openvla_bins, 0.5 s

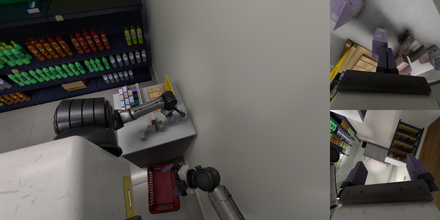R 29 310 576, -74 34 58, 41 91 -1, 94. L 24 26 874, 0 49 87, -70 62 -35, 1. Base. Head 74 60. Camera 895, 0 -50 -87

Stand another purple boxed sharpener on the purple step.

128 128 128 128 128 128 255 97 90 116 128 91 65 0 128 128 128 128 128
